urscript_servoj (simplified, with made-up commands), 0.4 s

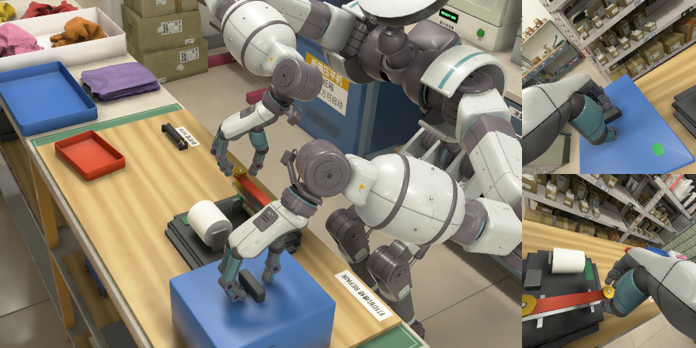R joints 153 16 -102 110 83 -101 126, 670 72 988, 0 -1 -100, 80 -60 0, 35, tips 22 30 153, 30 86 155, 6 86 155. L joints 116 60 -59 94 68 -80 29, 846 405 999, 1 0 -100, -100 2 -1, 44, tips 21 -26 153, 29 -90 154, 6 -90 154. Torso joints 276. Base. Camera 1303 1100 1815, -46 -68 -57, -84 54 3
right: servoj([2.6695, 0.2777, -1.7772, 1.9155, 1.4551, -1.7545, 2.1917])
right: rq_move(179)
right: set_thumb([0.022, 0.030, 0.153])
right: set_index([0.030, 0.086, 0.155])
right: set_middle([0.006, 0.086, 0.155])
left: servoj([2.0261, 1.0546, -1.0281, 1.6447, 1.1854, -1.3876, 0.4988])
left: rq_move(161)
left: set_thumb([0.021, -0.026, 0.153])
left: set_index([0.029, -0.090, 0.154])
left: set_middle([0.006, -0.090, 0.154])
set_torso([0.276])
set_base([0.000, 0.000, 0.0000])

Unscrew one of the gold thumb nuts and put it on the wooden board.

right: servoj([2.6639, 0.2739, -1.7802, 1.9135, 1.4497, -1.7529, 2.1947])
right: rq_move(208)
right: set_thumb([0.022, 0.037, 0.153])
right: set_index([0.030, 0.077, 0.155])
right: set_middle([0.006, 0.078, 0.155])
left: set_index([0.029, -0.091, 0.154])
left: set_middle([0.006, -0.091, 0.154])
set_base([0.000, 0.000, 0.0001])
